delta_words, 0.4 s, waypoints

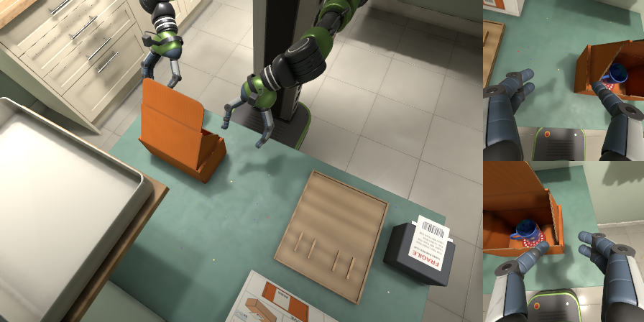R -276 571 502, -37 67 -64, -87 -1 49, 45, tips 0 -31 146, 12 31 146, -12 31 146. L -24 579 337, -38 75 -55, -88 -11 46, 89, tips 0 54 146, 12 -52 147, -12 -53 147. Base. Camera 753, -5 91 40, 100 5 0

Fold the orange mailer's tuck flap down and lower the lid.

R left 9 up 46 near 17 tipaway 3 ccw 23 tipleft 28t500500500i500500500m500500500 L left 29 up 15 near 84 tipaway 10 cw 12 tipright 6 open 1t500500500i500500500m500500500 B500500500
